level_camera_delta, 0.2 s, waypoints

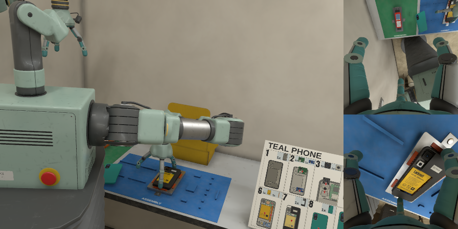R -11 640 1068, -8 100 2, 94 8 -34, 142, tips 0 -90 142, 82 45 140, -82 45 140. L -398 171 1110, 0 100 0, 100 0 7, 142, tips 0 82 147, 71 -41 147, -71 -41 147. Base. Camera 666, 2 33 94, 100 -7 0

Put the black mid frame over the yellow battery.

R498500501499502501500t500500500i492498504m507498504 L500500500500500500500 B500500500
